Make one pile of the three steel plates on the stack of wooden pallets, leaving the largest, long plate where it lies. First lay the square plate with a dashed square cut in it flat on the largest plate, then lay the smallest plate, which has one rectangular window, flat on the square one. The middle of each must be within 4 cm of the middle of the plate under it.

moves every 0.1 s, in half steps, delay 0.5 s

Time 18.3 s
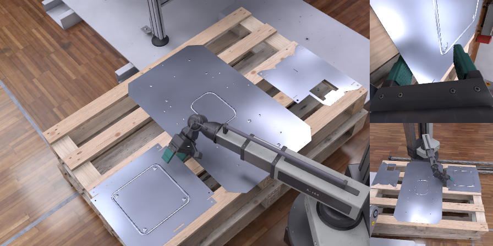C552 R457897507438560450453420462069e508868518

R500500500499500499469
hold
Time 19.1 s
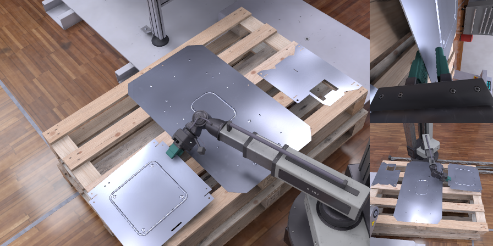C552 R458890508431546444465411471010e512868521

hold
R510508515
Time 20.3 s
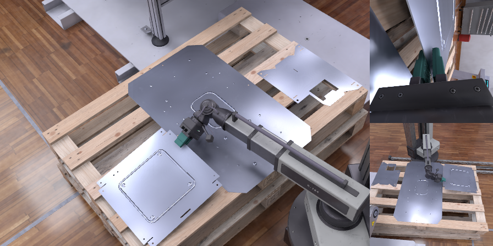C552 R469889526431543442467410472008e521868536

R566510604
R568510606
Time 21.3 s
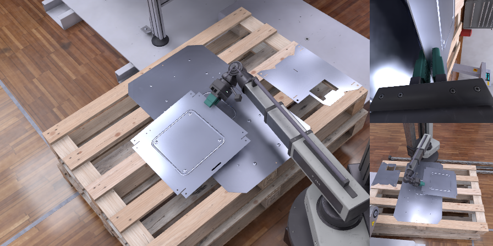C552 R500888575431543442467410472008e545867581

R558510593
R549512579506506494500
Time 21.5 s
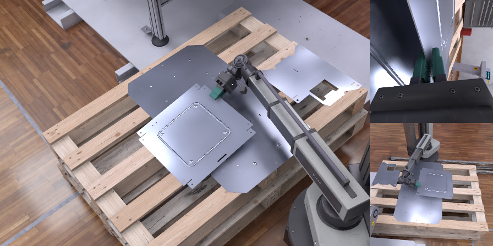C552 R506888584431543442467410472008e550867590

R544516567507506493500
R534518551507504490500
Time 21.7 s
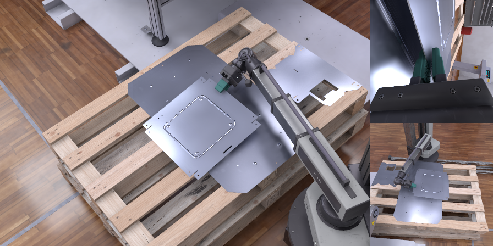C552 R512888594431543442467410472008e555867599

R524522536507502490515
R512524519508502488513
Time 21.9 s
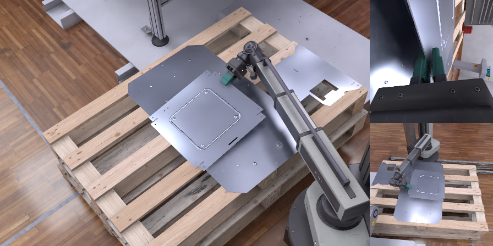C552 R517888603431544442467410472008e559867608

R506528508511502486500
R503526503511502486500
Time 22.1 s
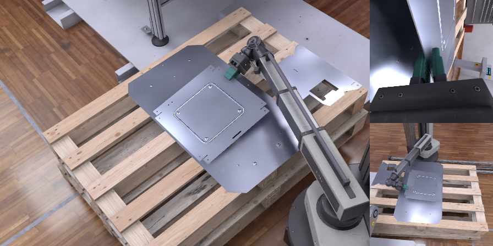C552 R521889608431544443466410472009e561867611

R503524503511502486500
R504516504
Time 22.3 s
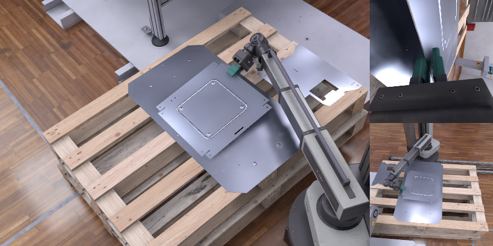C552 R524890614431546444464411471009e564867617

R509510505504500493500
R513504510
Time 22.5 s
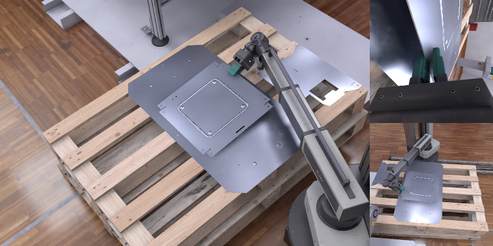C552 R525892615433549445462413469010e564868617

R516502512
R519500515
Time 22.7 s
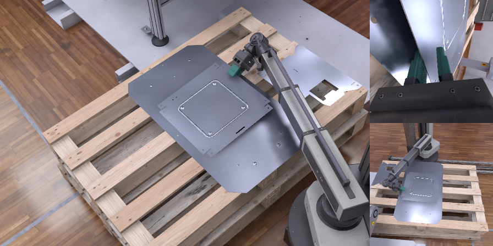C552 R525894615434554447458416466023e564868617

R522498518
R526498519
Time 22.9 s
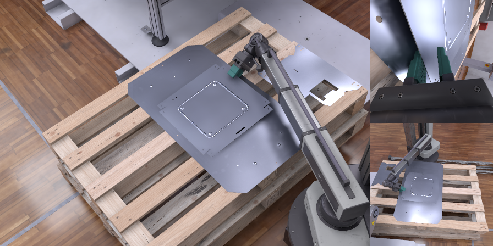C552 R525895615435556448457417465023e564868616

R526498519
R516498512500500500500
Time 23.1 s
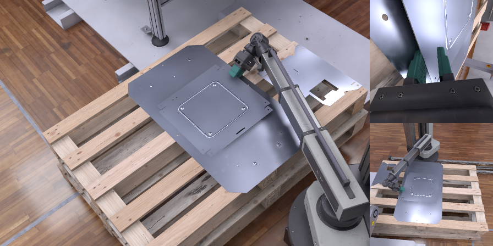C552 R527895617436557448456418464023e565868618

hold
hold
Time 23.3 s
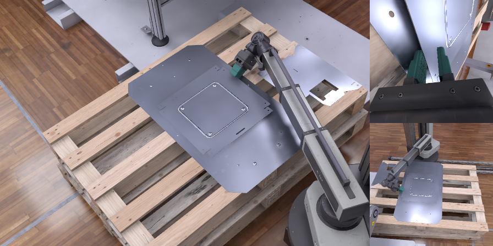C552 R528895617436557448456418464022e565868618

hold
hold
